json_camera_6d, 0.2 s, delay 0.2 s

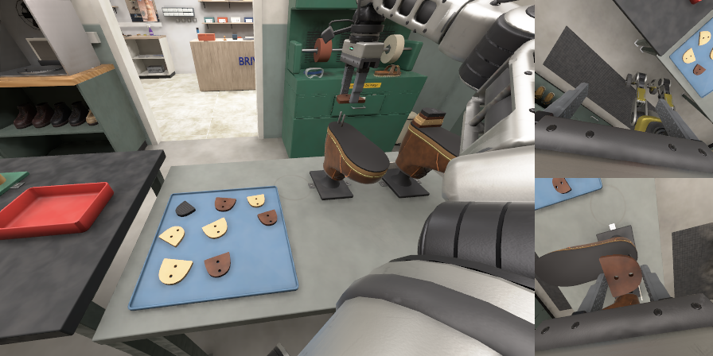R 225 -230 530, 0 77 64, -9 -63 77, 54. L -423 80 -20, 0 77 64, 79 -39 47, 110. Base. Head -38 40. Camera 1247, 0 -77 -64
{"right": {"position": [0.225, -0.230, 0.530], "rotation": [-0.995, 0.061, -0.073, -0.095, -0.633, 0.769], "gripper": 0.054}, "left": {"position": [-0.423, 0.080, -0.020], "rotation": [-0.611, -0.507, 0.608, 0.791, -0.392, 0.469], "gripper": 0.110}, "base": [0.000, 0.000, 0.000], "head": [-0.658, 0.695]}

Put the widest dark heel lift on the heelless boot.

{"right": {"position": [0.221, -0.208, 0.552], "rotation": [-0.993, 0.077, -0.091, -0.119, -0.634, 0.765], "gripper": 0.044}, "left": {"position": [-0.423, 0.080, -0.020], "rotation": [-0.611, -0.507, 0.608, 0.791, -0.392, 0.469], "gripper": 0.110}, "base": [0.000, 0.000, 0.000], "head": [-0.657, 0.694]}
